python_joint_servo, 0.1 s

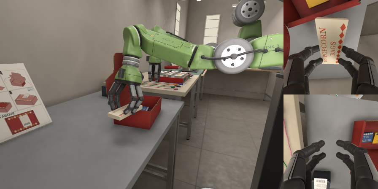R joints 5 -13 84 43 64 -152 -29, 508 -230 151, 0 1 -100, 4 100 1, 28, tips 19 -22 146, 18 22 147, -18 22 146, -18 -22 146. L joints -6 -12 80 40 31 -129 29, 538 213 110, 9 25 -96, -94 34 0, 50, tips 18 33 146, 18 -33 146, -18 -29 146, -18 28 146. Torso joints 688. Base. Camera 344 706 300, 24 -94 -25, -97 -25 2
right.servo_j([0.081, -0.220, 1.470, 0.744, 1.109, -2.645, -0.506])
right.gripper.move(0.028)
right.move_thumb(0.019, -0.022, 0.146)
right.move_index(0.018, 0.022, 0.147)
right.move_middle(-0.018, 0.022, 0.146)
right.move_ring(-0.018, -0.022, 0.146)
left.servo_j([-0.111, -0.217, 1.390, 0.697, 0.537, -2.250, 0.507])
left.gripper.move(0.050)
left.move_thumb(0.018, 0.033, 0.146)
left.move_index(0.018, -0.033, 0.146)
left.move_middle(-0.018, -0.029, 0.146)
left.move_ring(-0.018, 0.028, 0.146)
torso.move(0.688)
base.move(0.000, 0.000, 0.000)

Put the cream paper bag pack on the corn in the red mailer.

right.servo_j([0.081, -0.219, 1.475, 0.739, 1.112, -2.648, -0.503])
left.servo_j([-0.214, -0.339, 1.517, 0.717, 0.631, -2.395, 0.779])
left.gripper.move(0.035)
left.move_thumb(0.018, 0.020, 0.143)
left.move_index(0.018, -0.016, 0.142)
left.move_middle(-0.018, -0.019, 0.143)
left.move_ring(-0.018, 0.018, 0.143)
torso.move(0.686)
